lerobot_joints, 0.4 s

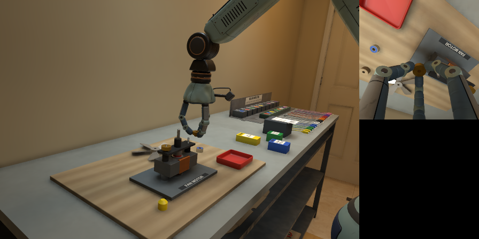R joints -6 22 102 -1 49 -85, 474 46 132, 0 -1 -100, -2 100 0, 22, tips 0 -19 146, 17 10 147, -16 9 146. Torso joints 286. Base. Camera 44 697 353, 59 -77 -24, -78 -62 7
{"j1.pos": -5.6, "j2.pos": 21.7, "j3.pos": 102.2, "j4.pos": -1.3, "j5.pos": 49.2, "j6.pos": -84.7, "grip.pos": 15, "thumb_x.pos": 0.0, "thumb_y.pos": -18.5, "thumb_z.pos": 146.4, "index_x.pos": 16.9, "index_y.pos": 9.6, "index_z.pos": 147.0, "middle_x.pos": -16.1, "middle_y.pos": 9.2, "middle_z.pos": 145.9, "t1.pos": 286.2, "forward.pos": 0.0, "left.pos": 0.0, "turn_left.pos": 0.0}

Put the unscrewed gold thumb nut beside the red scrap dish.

{"j1.pos": 1.7, "j2.pos": 29.2, "j3.pos": 103.2, "j4.pos": -0.2, "j5.pos": 41.2, "j6.pos": -67.0, "grip.pos": 5, "thumb_x.pos": 0.0, "thumb_y.pos": -11.0, "thumb_z.pos": 143.1, "index_x.pos": 6.1, "index_y.pos": 2.3, "index_z.pos": 142.0, "middle_x.pos": -6.8, "middle_y.pos": 4.6, "middle_z.pos": 141.8, "t1.pos": 286.1, "forward.pos": 0.0, "left.pos": 0.0, "turn_left.pos": 0.0}
